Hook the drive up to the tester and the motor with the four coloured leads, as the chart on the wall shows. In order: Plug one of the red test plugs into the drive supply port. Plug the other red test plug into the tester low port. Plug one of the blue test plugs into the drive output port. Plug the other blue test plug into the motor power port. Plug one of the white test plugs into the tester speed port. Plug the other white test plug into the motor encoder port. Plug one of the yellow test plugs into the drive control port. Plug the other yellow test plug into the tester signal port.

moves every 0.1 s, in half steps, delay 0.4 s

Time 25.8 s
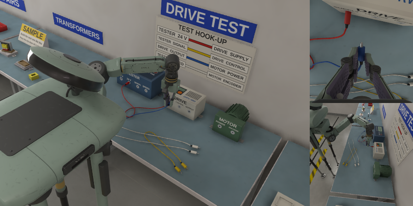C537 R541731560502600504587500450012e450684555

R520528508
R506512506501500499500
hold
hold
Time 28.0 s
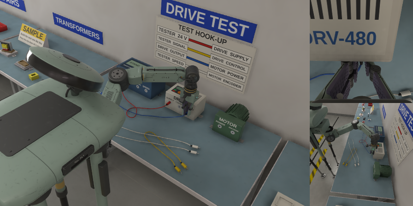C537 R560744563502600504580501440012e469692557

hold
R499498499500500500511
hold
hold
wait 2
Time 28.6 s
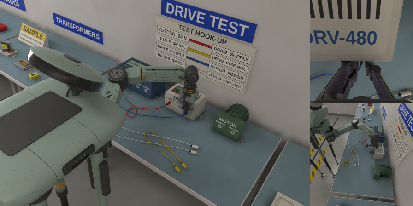C537 R560744563503600504580500440012e469692557

hold
R497496497500500500511
R493488490
R474476486500498500500
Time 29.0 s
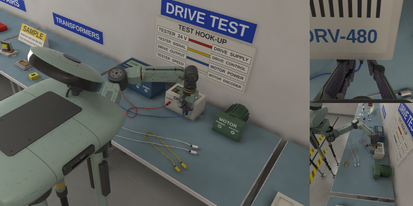C537 R560743562503600504580500440023e468692557

R450466485500494500500
R425464497500484500500e429474499
R404472516499476501500e409476496
R392484537499468501500e398484493
R386494552499460501500e397494489
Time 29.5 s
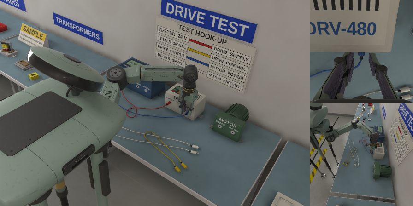C537 R556740560503600504581500441035e463689557

R385498559500456500500e396496484
R385500559500456500500e403498479
R381500560499456501500e406498473
R382500559499456501500e415500471
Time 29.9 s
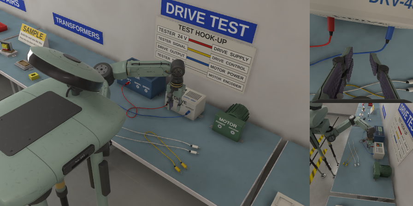C537 R536735565502600504590500457034e443686556

R385500559501458501500e422500469
R387500557501458501500e429500467
R385500559499458501500e434500464
R387500557499458501500e441502466
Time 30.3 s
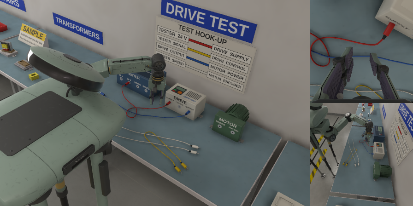C537 R512735577501600505599499488034e422686550

R385500559501456501500e448502467
R382500562501456501500e453502468
R385502559501458501500e463502472
R385506559501456501500e467504477
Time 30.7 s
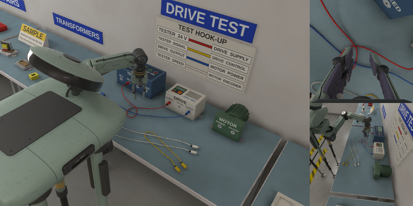C537 R488735589500600504598499518034e408686543

R387516557501456501500e471510481
R392528554501460501500e476516488
R412540546501468501500e481520493
R434548534501476501500e486522497
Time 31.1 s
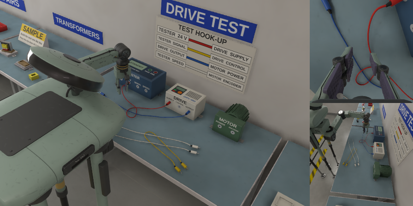C537 R464735602498600504588500548034e399687537

R461542521501484501500
R486528509
R497516503
R500506500500500500500
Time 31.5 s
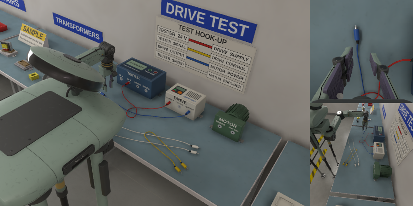C537 R443742612497600504572500570034e395691535

hold
hold
hold
R501510499500502500490
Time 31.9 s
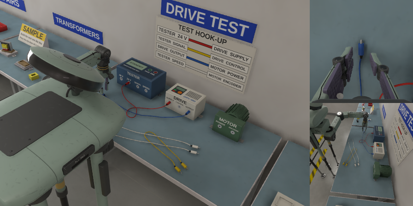C537 R440747614496600504568500573034e394693535

R501522499
R500532500
R500530500
R500524500
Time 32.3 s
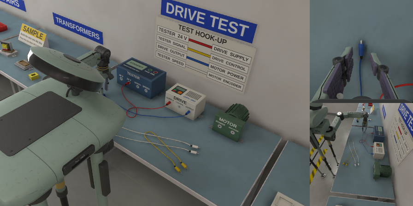C537 R440748614496600504569500573034e394694535

R500516500
hold
hold
R500502500500500500476
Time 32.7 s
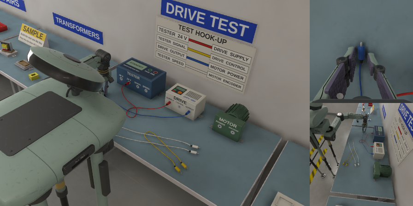C537 R440753614496600504569500573024e393697536

hold
hold
hold
hold
hold
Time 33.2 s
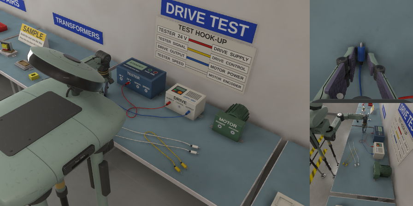C537 R439754614496600504569500573023e393697536

hold
hold
hold
hold
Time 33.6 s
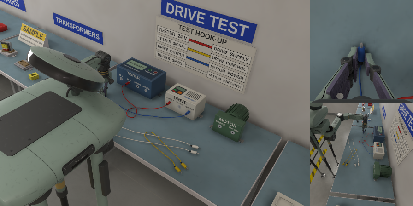C537 R440754614496600504569500573013e393697536

R500484500e503484497
R501466499
R513442493500502500500
R527430484500506500500
R553424468500512500500e517458497
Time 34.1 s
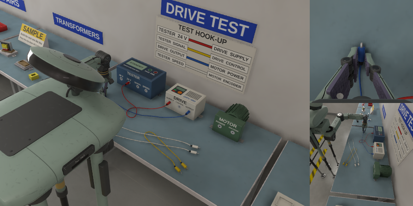C537 R440754614496600504569500572012e393697536

R575422453499518501500e523456500
R599422440499524501500e530454504
R610430434499530499500e534460508
R616450431499532499500e536470512
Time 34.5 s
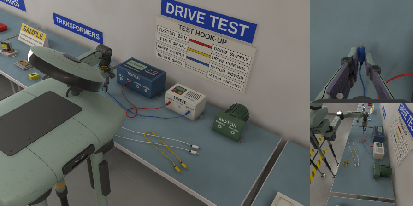C537 R445740610497600504572499570012e395690535

R619472428499534499500e540480519
R616490428499532499500e543488525
R617498427499534499500e549510539
R617500430499534499500e556524548
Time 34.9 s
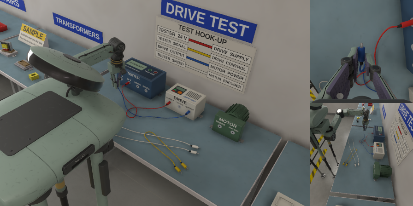C537 R467726597497600505584500554012e402681536

R616502431499534499500e565516545
R616502431499532499500e573498537
R616500428499532499500e583492532
R616500428499534499500e587492528
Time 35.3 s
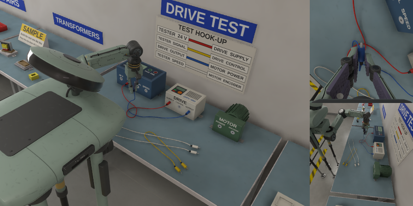C537 R492724582498600505595500532012e412682543

R617500430499534499500e595494525
R615500430499532499500e601494519
R615500430500532500500e604496514
R615500430501534499500e609498508
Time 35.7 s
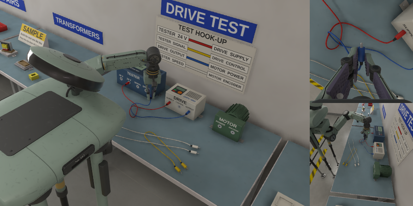C537 R516724567499600505600500508012e429681550

R616500431500534497500e613500501
R617500430499532499500e614502494
R616502428499532499500e620504485
R616514428501532499500e617512479
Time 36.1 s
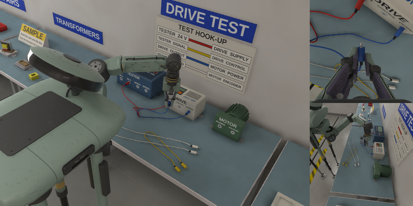C537 R540724552500600505599501484012e452679553

R619528431500534497500e617522474
R618546444499532499500e611532471
R610560458499528499500e603540468
R593566476500522497500e582542473
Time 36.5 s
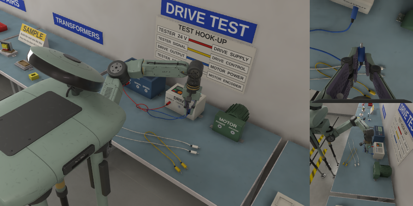C537 R565725537501600504592501461012e477680550

R571560493501514496500
R541542506501506499500
R519528510501502499500
R506514508
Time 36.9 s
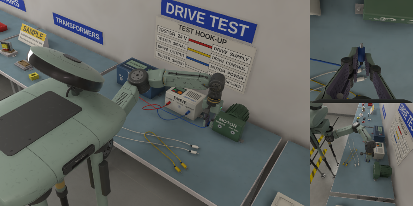C537 R588737528501600503582501443012e499688544

hold
hold
hold
R506500508499502499500
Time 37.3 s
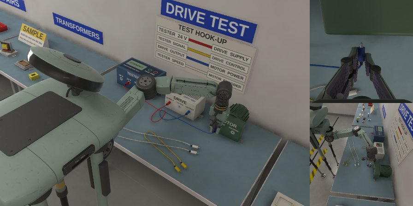C537 R594743529502600504580501440012e504692542

R512500514497504500500
R514502517
R513500515
R513500518503500500500
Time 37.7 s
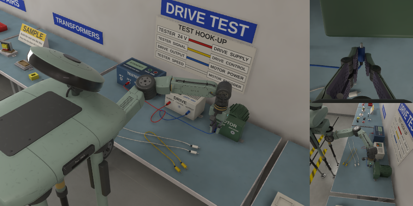C537 R594743529503600503580500440012e504693542

R515500520
R515502520503500497500
R516500521
R514500517504500496500
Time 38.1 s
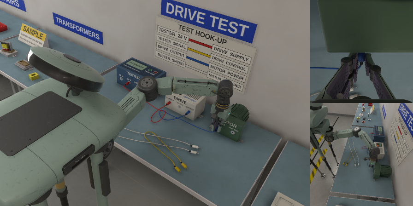C537 R597743533502600502579500439013e506694541

hold
R507498507
R501498501501500496500e490490504
R499498499500500497500
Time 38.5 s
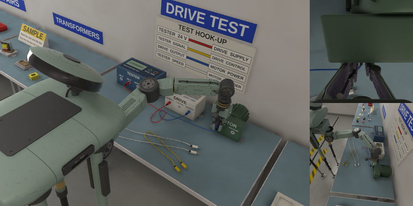C537 R598744534501600503579501439012e508695540

R499498499
R499498499500500500500
hold
hold
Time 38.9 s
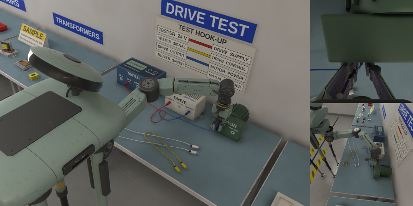C537 R598744534502600503579500439012e507694540

R500498497500500500510
hold
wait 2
R497496500500500500511
R494488494
